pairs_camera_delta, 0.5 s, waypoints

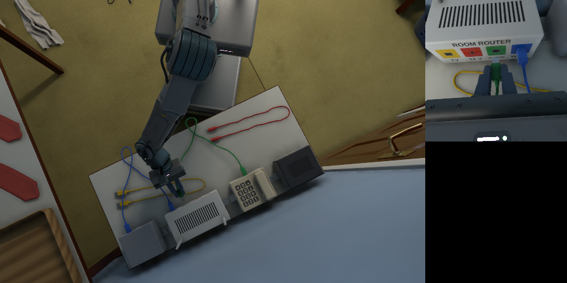R -117 178 1021, 34 75 57, -89 45 -6, 15. Camera 1938, 0 -12 -99

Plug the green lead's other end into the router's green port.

position x=+2 y=+7 z=+3 rotation rx=+0.2 ry=-0.3 rz=+1.2 grip=-15
